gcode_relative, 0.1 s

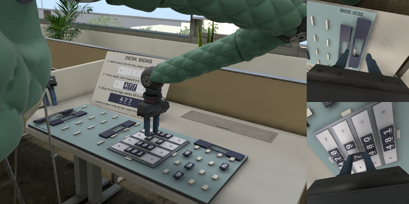R 556 -347 69, 0 0 -100, -77 64 0, 33. L 762 134 78, -15 -26 -95, 49 81 -30, 51. Camera -483 -435 560, 94 8 -34, 9 -100 3

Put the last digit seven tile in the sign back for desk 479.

T1 G91 G1 X2.7 Y-3.0 Z-3.2 A-0.2 B0.1 C2.2 S27.1
